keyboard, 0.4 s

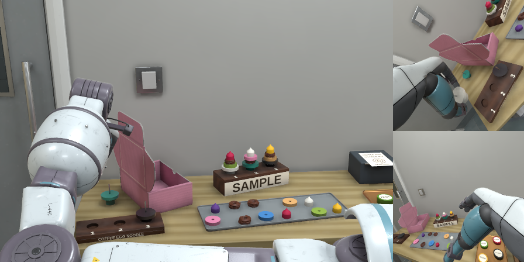R 529 350 1127, -77 62 14, -7 -29 95, 119, tips 21 -14 152, 30 130 154, 6 130 155. L -269 477 1172, -34 94 5, -18 -1 -98, 29, tips 22 -23 153, 22 -91 155, 9 -55 79. Base. Camera 660, -1 31 95, 100 2 0

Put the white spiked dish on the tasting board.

L> a11 f83 s1 e1 x15
